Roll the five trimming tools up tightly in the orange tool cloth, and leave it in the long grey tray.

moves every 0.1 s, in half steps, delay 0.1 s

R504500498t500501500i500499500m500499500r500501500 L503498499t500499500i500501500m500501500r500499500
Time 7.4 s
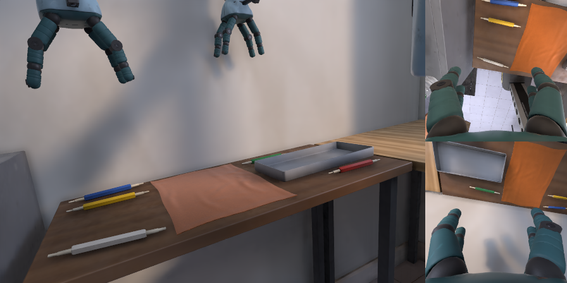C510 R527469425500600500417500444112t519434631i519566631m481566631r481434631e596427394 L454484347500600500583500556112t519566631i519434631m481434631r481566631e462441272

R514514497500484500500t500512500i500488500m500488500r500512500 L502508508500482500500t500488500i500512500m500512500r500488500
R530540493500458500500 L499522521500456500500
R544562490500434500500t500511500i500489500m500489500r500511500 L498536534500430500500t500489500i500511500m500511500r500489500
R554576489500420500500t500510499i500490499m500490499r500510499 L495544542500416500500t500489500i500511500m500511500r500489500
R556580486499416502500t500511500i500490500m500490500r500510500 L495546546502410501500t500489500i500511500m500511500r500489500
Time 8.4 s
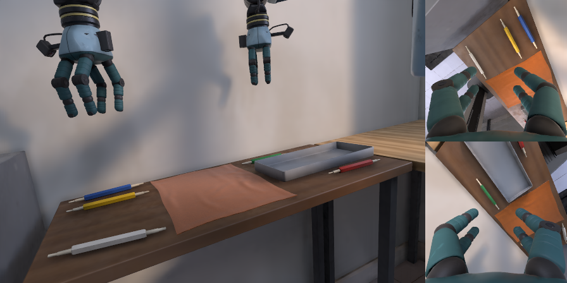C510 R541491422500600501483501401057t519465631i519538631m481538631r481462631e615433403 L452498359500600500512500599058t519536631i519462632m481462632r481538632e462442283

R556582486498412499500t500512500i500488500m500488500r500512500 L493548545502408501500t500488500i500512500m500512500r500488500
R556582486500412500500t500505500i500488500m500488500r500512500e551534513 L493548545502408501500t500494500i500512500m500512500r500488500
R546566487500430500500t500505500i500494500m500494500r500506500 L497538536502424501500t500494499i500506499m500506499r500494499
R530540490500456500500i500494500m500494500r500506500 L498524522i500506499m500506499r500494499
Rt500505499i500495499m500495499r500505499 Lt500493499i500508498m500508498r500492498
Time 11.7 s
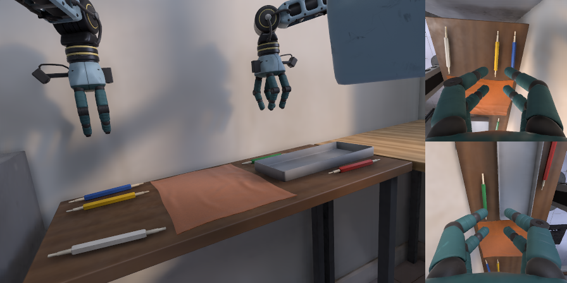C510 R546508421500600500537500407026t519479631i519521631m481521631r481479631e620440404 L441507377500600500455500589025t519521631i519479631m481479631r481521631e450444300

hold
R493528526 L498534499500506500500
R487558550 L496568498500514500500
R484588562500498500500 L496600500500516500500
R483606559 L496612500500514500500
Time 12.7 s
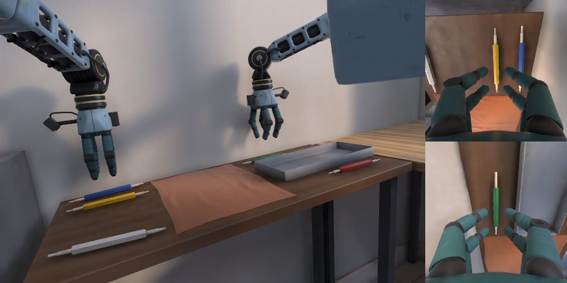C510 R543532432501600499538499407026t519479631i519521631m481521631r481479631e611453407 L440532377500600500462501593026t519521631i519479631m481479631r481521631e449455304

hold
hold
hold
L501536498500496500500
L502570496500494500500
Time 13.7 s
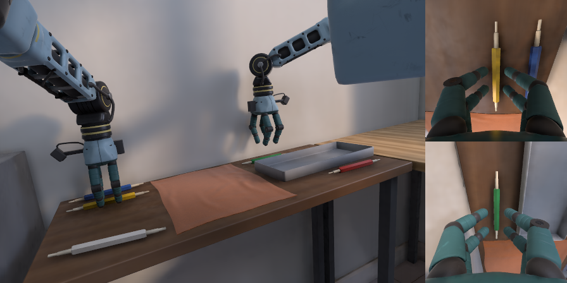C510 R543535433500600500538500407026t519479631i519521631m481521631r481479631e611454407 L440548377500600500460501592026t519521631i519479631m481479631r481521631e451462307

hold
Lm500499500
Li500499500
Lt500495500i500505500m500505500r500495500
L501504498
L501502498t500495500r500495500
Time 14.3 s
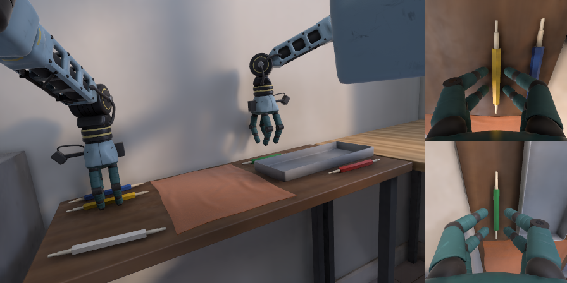C510 R543535432500600500538500407026t519479631i519521631m481521631r481479631e611454407 L440548377500600500460500592025t519521631i519479631m481479631r481520631e451463307

Lt500495500i500505500m500505500r500495500
Lt500495500i500505500m500505500r500495500
Lt500495500i500505500m500505500r500495500
L502496496t500495500i500505500m500505500r500495500
L505466498t500498499i500504499m500504499r500496499e498478499
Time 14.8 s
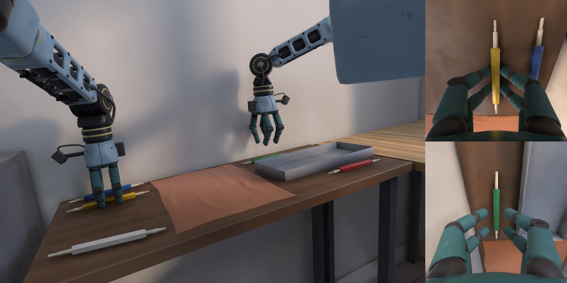C510 R543535432500600500538500407026t519479631i519521631m481521631r481479631e611454407 L440548377500600500460500592012t519513631i519485631m481485631r481514631e451462307

L515434501t500495497i500509496m500509496r500491496
L551424507t500492496i500514494m500514494r500487494
L591438513i500514494
L624464520500502500500m500513494
L640482524
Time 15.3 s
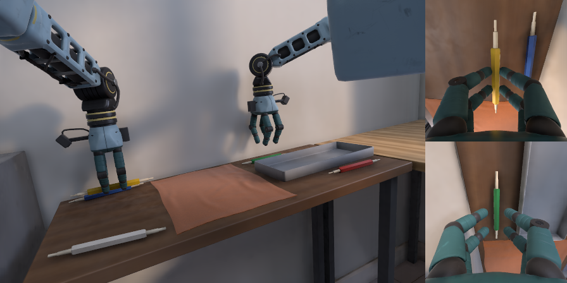C510 R543535432500600500538500407026t519479631i519521631m481521631r481479631e611453407 L446539378500600500460500592010t519512631i519486631m481487631r481513631e450457306

L648494526
L649498524498502499500e536490559
L649500524
L649500524500504500500
L649498524501504498500
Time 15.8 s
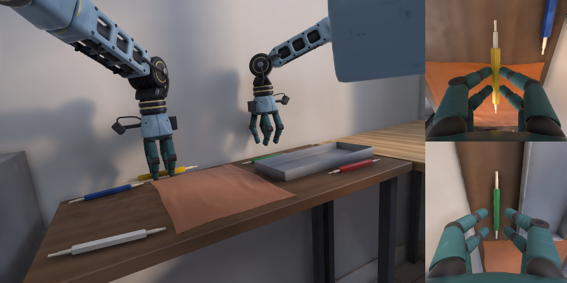C510 R543535433500600500538500407026t519479631i519521631m481521631r481479631e611454407 L474537384499600500461500592010t519512631i519486631m481487631r481513631e455454315

L642500523
L605500516
L561500509
hold
hold
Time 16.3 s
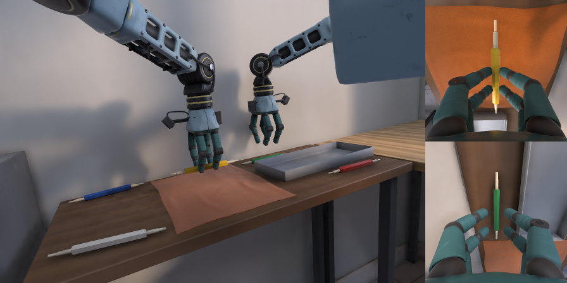C510 R543535433500600500538500407026t519479631i519521631m481521631r481479631e611454407 L498537388499600500462500593010t519512631i519486631m481487631r481513631e464454326

hold
hold
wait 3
L496500498
hold
hold
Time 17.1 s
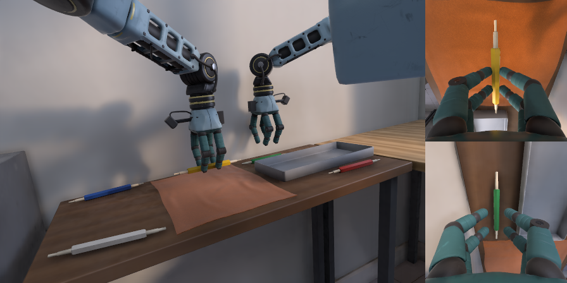C510 R543535433500600500538500407026t519479631i519521631m481521631r481479631e611454407 L498537388500600500462500593010t519512631i519486631m481487631r481513631e464454326

hold
L501498498
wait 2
R497534494 L501518498
R493566492500502500500 L501540498
R491584491 L500558496
R494576494 L499560497t500494498i500510496m500510496r500491496
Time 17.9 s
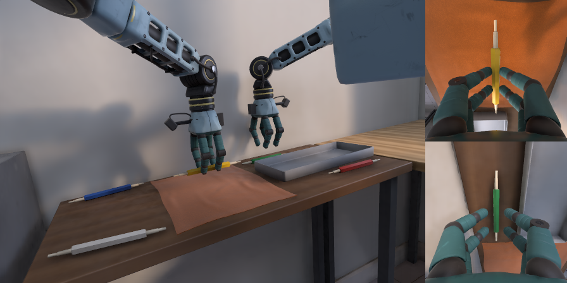C510 R543538432500600500538500407026t519479631i519521631m481521631r481479631e610456407 L498540389500600500462500593010t519512631i519486631m481487631r481513631e464455326

R497550496 L499546497t500498499i500503499m500503499r500497499
Lt500501500i500499500m500499500r500501500
Lt500503500i500497500m500497500r500503500
Lt500503500i500497500m500497500r500503500
hold
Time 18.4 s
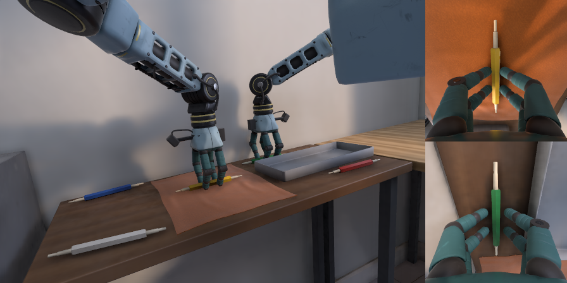C510 R542548432500600500537500407026t519479631i519521631m481521631r481479631e607461407 L498548388500600500462500593013t519514631i519484631m481485631r481514631e465460327

Lt500502500r500502500
hold
Rt500505500i500495500m500495500r500505500
Lt500501500
Rt500505500i500495500m500495500r500505500
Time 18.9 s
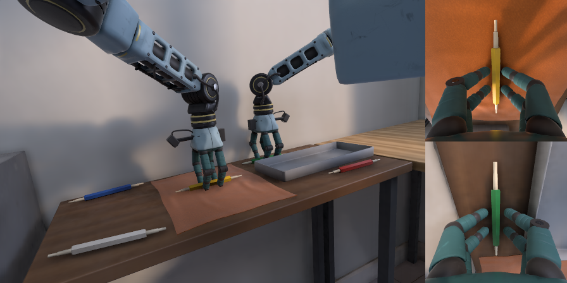C510 R542548432500600500537500407025t519480631i519520631m481520631r481479631e607461407 L498548388500600500462500593018t519517631i519482631m481483631r481517631e465460327

Rt500505500i500495500m500495500r500505500
Rt500505500i500495500m500495500r500505500
Rt500505500i500495500m500495500r500505500
Rt500501500i500499500m500497500r500505500
Rt500503498i500495498m500495498r500504498
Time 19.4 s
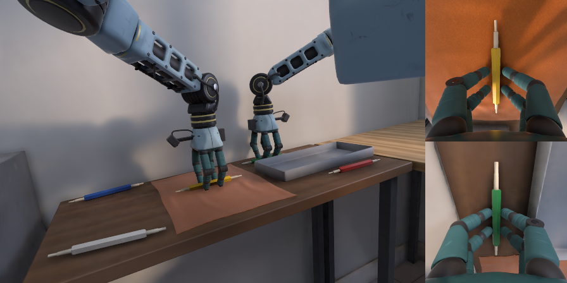C510 R542548432500600500537500407012t519486632i519515632m481514632r481486631e607461407 L498548388500600500462500593019t519517631i519482631m481483631r481517631e465460327

Rt500506497i500490496m500491496r500509496
Rt500509496i500485494m500486494r500513494
R501502498i500486494 L501492498t500506500i500494500m500494500r500506500
L495460497500496500500t500516500i500485500m500484500r500516500
R501496498 L485428499500488500500
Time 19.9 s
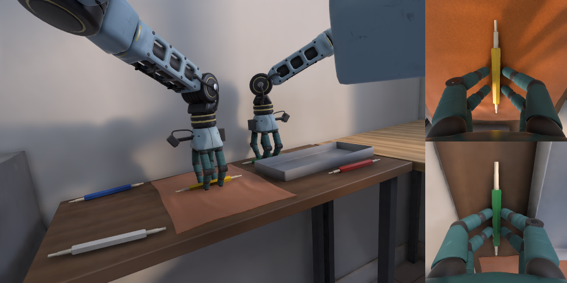C510 R542548432500600500537500407010t519488630i519514631m481513631r481487631e607461407 L498548388500600500462500593021t519519631i519482631m481482631r481518631e465460327

R497466496e500478500 L450420500503462499500e473456469
R492436489 L416434500504436497500t500503500e466460458
R472424464 L386452499506416497500e461472451
R450438434 L373466499506406497500
R431462410 L368474499506402497500
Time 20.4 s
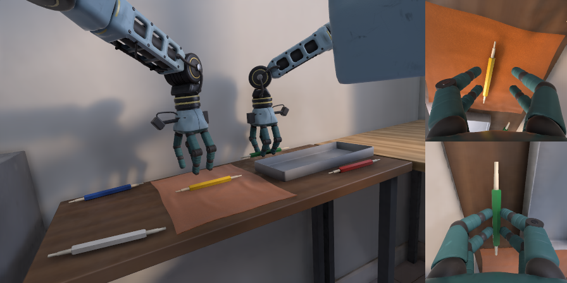C510 R541542430500600500537500407010t519488630i519513631m481513631r481487631e608456407 L488536389501600502439499579049t519533631i519468631m481467631r481533631e460452321

R420482397 L366478499506400497500
R415492392 L368478500508400498500
R412498390 L368478500508400498500
R413500388 L368478500508400498500
R413500388 L368478499508400498500
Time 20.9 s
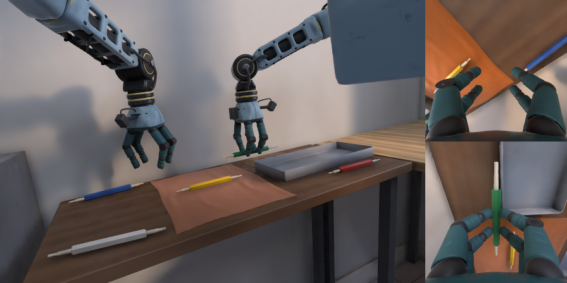C510 R528537414500600500537500407010t519488630i519513631m481513631r481487631e597454405 L464532389500600507405498530049t519533631i519468631m481467631r481533631e454451312

R415500389 L368478499508402498500
R415500389 L375478500508406498500
R415500389e410508453 L410484498505432498500
R419498394499498502500 L450490500503460499500
R442498423
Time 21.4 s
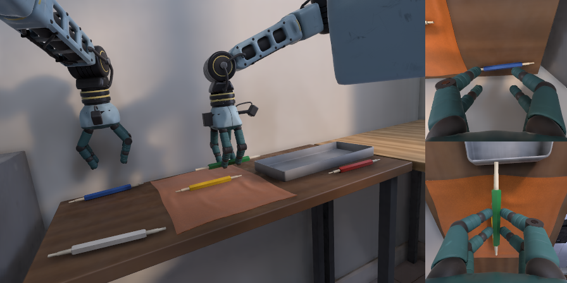C510 R509537390501600500537500407010t519488630i519513631m481513631r481487631e580455398 L437527389497599511408502461049t519533631i519467631m481467631r481533631e452453309

R469498453
hold
hold
hold
hold
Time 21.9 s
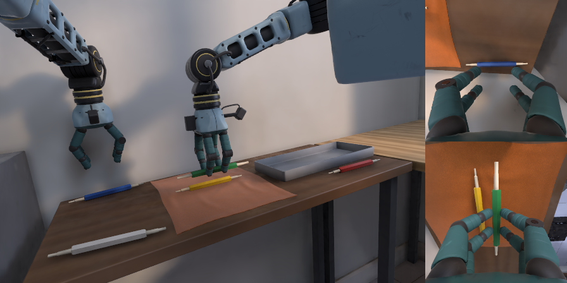C510 R501537380500600500538500407010t519488630i519513631m481513631r481487631e572455393 L434527389496599511411502455049t519533631i519467631m481467631r481533631e453453310

hold
hold
R504498502
L505496498
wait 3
R504524500 L500544504500496500500
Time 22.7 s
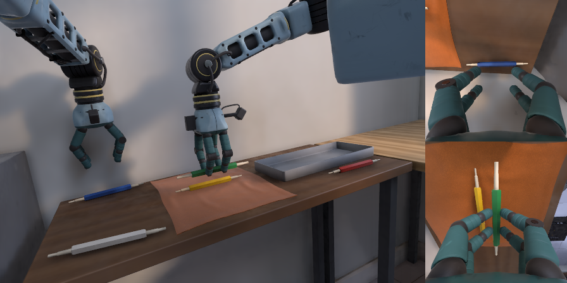C510 R501537380500600500538500407010t519488630i519513631m481513631r481487631e572455393 L435527389496599511411501455049t519533631i519467631m481467631r481533631e452452310

R504548500 L497586510500494500500
R503562504 L496616511500494500500
R499556511 L495612509500494500500
R494538515 L500584500496496500500
R495520518t500505498i500490496m500490496r500509496 L506552489492498498500
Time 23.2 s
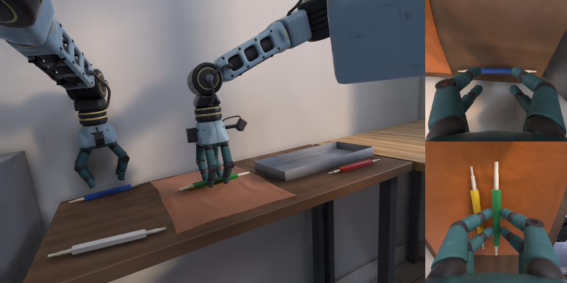C510 R501545381500600500538499407010t519488630i519513631m481513631r481487631e571460392 L434541391496599511412502452049t519533631i519467631m481467631r481533631e455461315

R497508514t500502500i500497499m500497499r500503499 L511526481489500496500
Rt500499500i500501500m500501500r500499500 L511512476485500494500
Rt500497500i500503500m500503500r500497500 L511504481
R502494501i500503500m500503500 L507502488492500498500
R507464499
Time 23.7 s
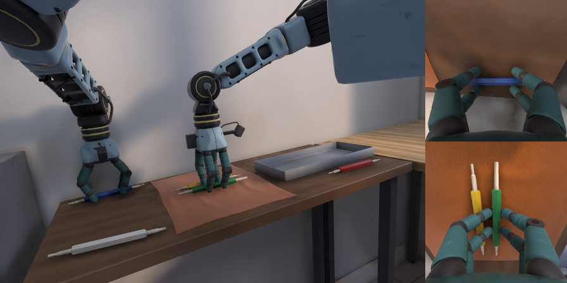C510 R500548383500600500538500407013t519486631i519515631m481515631r481485631e570462391 L435548388499600503413501451049t519533631i519467631m481467631r481533631e457465317

R518432501t500497500i500503500m500503500r500497500 L504496497
R551426503 L504474497498506499500i500499500
R587442507t500497500m500502500 L505450496497514501500t500494500i500506500m500506500r500494500
R620464509 L506438494497538501500t500488500i500512500m500512500r500488500
R637480511r500499500 L506440489497562501500t500488500i500512500m500512500r500488500
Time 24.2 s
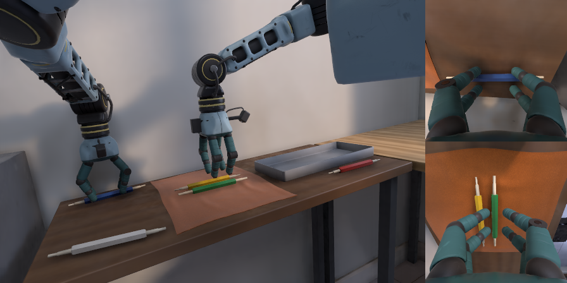C510 R506538384499600500538501407021t519482631i519519631m481518631r481482631e577455396 L435546387500600501411500454048t519532631i519468631m481468631r481532631e457464317

R643490510 L507452488498580499500t500498499i500503499m500504499r500497499
R645494511e617468532 L507464488498590499500t500495499i500509498m500509498r500491498
R646496509 L506472489498592499500t500498499i500503499m500503499r500497499
R646496509 L504478493500594500500t500494499i500508498m500507498r500492498
R646496509 L503482495500594500500t500493498i500510497m500510497r500490497
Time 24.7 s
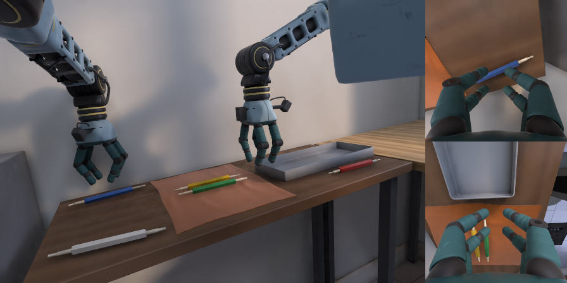C510 R532536387499600501538501407022t519481631i519519631m481519631r481481631e600448404 L436537385500600500400500501024t519520630i519481630m481481630r481520630e454459314

R647496510 L501488498500594500500t500501500i500500501m500500501r500500501
R646496509 L501492503500594500500t500499500i500503500m500504500r500497500
R644496508e659534476 L499494506500592500500t500503502i500494502m500495502r500505502e510502515
R644496508e669554458 L498496508499592502500
R646496509e676566437 L498496508499588502500
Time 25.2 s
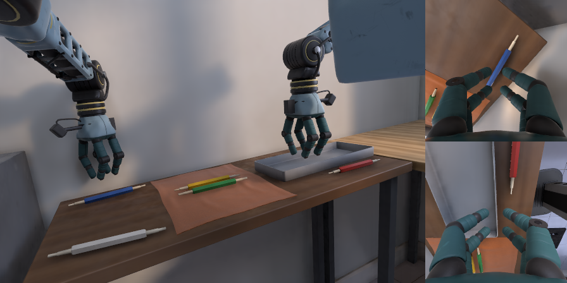C510 R560535390499600500538501407022t519481631i519519631m481519631r481481631e628446404 L436535385501600500420500560016t519518630i519485630m481485630r481515630e454459314

R646496509e672566414 L499498506502566501500i500498501r500502501
R638498507e652562401
R603498504 L498500499502516501500
R561500501
hold
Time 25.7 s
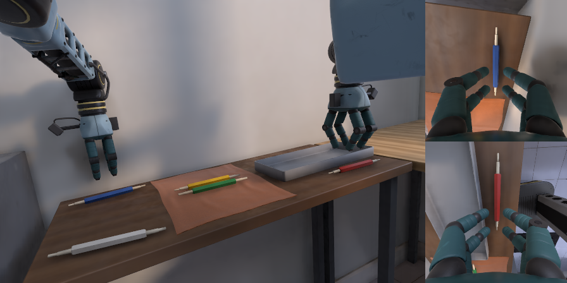C510 R586534392498600500538501407022t519481631i519519631m481519631r481481631e660459389 L435534387500600500451500587022t519519631i519481631m481482631r481519631e455459315

hold
hold
hold
L502496496500500500500
hold
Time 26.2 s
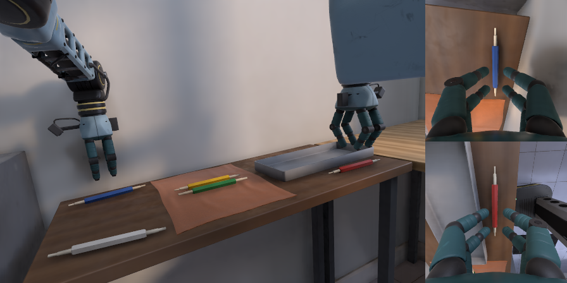C510 R589534392500600500538500407022t519481631i519519631m481519631r481481631e663460387 L435534387500600500451500587022t519519631i519481631m481482631r481519631e455459315

L501498498
hold
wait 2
L504536497
L505570496
L505586496
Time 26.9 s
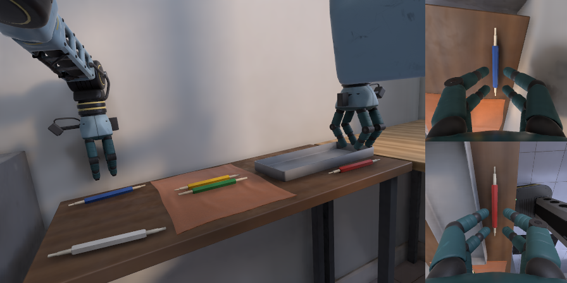C510 R589534392500600500538500407022t519481631i519519631m481519631r481481631e663460387 L435535387500600500451500587022t519519631i519481631m481482631r481519631e455460316

L504578497
L502550496
L502526496t500495500i500505500m500504500r500495500
hold
L501502498t500495500i500505500m500504500r500495500
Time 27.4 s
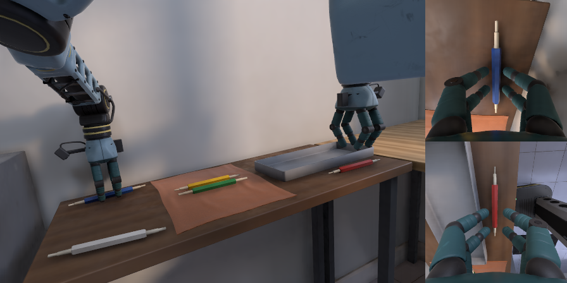C510 R589534393500600500538500407022t519481631i519519631m481519631r481481631e663460387 L436548387500600500451500587021t519518631i519481631m481482631r481518631e457467318

Lt500495500i500505500m500504500r500495500
Lt500495500i500505500m500504500r500495500
Lt500501500i500501500m500499500r500494500
Lt500497499i500506498m500504499r500495498
Lt500494497i500511495m500510496r500491496
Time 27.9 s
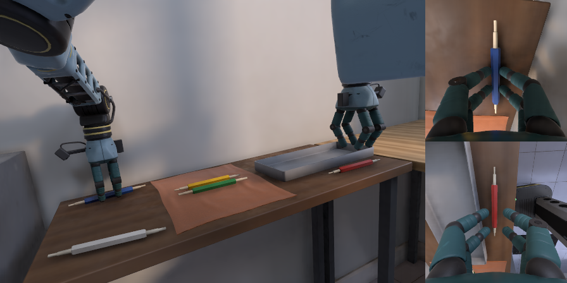C510 R589534392500600500538500407022t519481631i519519631m481519631r481481631e663460387 L436548387500600500451500587012t519513632i519485632m481485631r481513632e458467318

Lt500490496i500515493m500515494r500488494
Li500514494m500514494
L502496496t500492497
L505466496
L515434494
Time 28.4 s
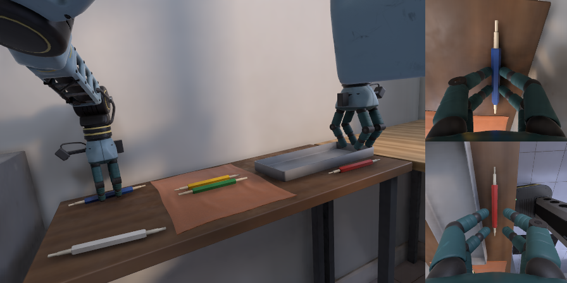C510 R589534392500600500538500407022t519481631i519519631m481519631r481481631e663460387 L436548387500600500451500587009t519512631i519487631m481486631r481512631e458467318

L549424490500502500500
L588436482500506500500
L618462476
L636482472499508497500
L643494471499508497500e496474491
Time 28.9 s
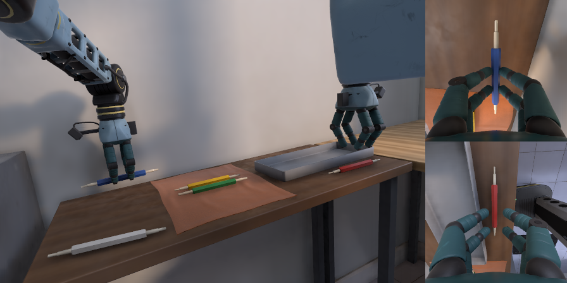C510 R589534392500600500538500407022t519481631i519519631m481519631r481481631e663460387 L449537385499600500453499588009t519512631i519487631m481486631r481512631e454459312

L646498471499508497500e504474502
L646500471499508497500
L646500471498508499500
L646500471498508499500
L647500469499508497500
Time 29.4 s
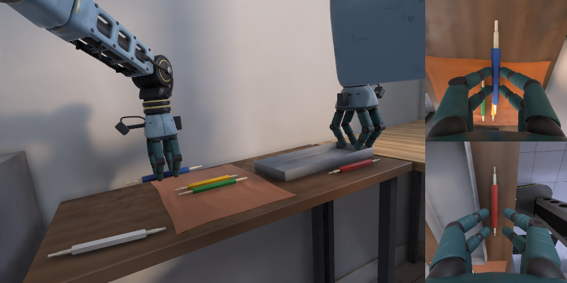C510 R589534392500600500538500407022t519481631i519519631m481519631r481481631e663460387 L476537380499600500458500591009t519512631i519487631m481486631r481512631e454454312

L646500471501508498500
L639498471
L603498479499506497500
hold
L524500493
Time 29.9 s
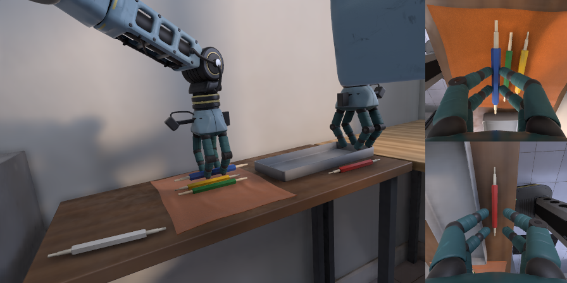C510 R589534393500600500538500407022t519481631i519519631m481519631r481481631e663460387 L502537376499600500462500593009t519512631i519487631m481486631r481512631e459452319

hold
L502500496500500500500
hold
hold
hold
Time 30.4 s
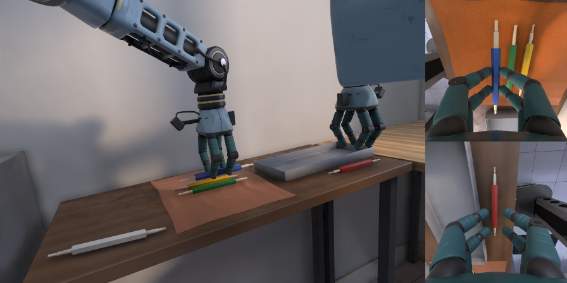C510 R589534393500600500538500407022t519481631i519519631m481519631r481481631e663460387 L504537376500600500463500593009t519512631i519487631m481486631r481512631e460452321

hold
hold
L496500498
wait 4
R502522501500502500500 L499524497
R504542505 L499548497
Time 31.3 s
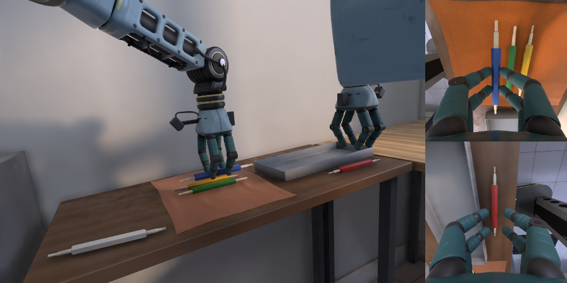C510 R589534393500600500538500407022t519481631i519519631m481519631r481481631e663460387 L503538376500600500463500593009t519512631i519487631m481486631r481512631e460452320

R504556505500504500500 L497560501
R503552504 L495556509
R497536510 L492538514
R493520517 L493522517t500494497i500510496m500510496r500491496
R489506524 L493508512t500498499i500503499m500503499r500497499
